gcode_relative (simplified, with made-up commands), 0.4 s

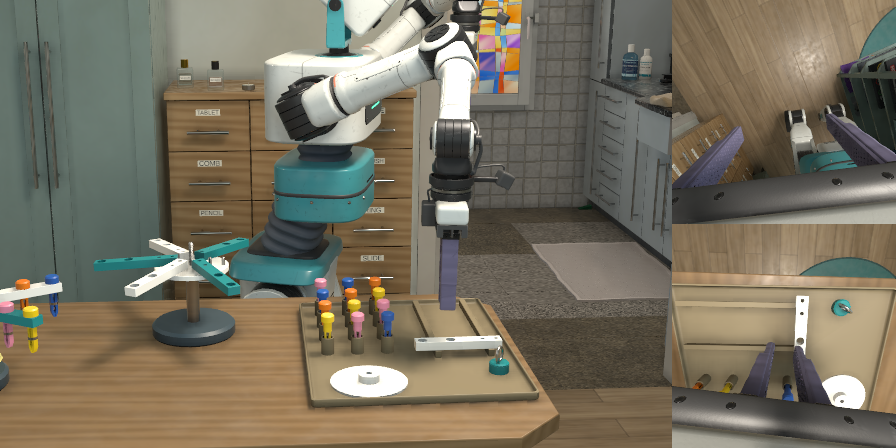R 362 -583 89, -1 0 -100, 15 -99 0, 29. L 320 190 292, 0 0 -100, 0 -100 0, 128. Base. Camera 495 -2139 620, -19 95 -25, 98 20 0

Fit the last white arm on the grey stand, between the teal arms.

T1 G91 G1 X52.3 Y-5.1 Z-20.4 A0.3 B0.0 C7.4 S29.3
